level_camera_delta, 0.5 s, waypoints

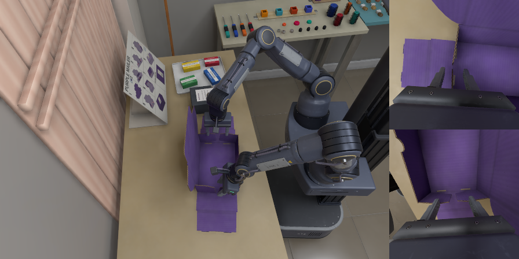R 45 1040 702, 0 100 0, -100 0 4, 72. L 47 1071 456, -37 93 2, 6 0 100, 44. Base. Camera 1928, -4 82 57, 100 5 0

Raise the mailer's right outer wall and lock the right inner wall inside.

R503508500500500500501 L485537501500500500500 B500500500
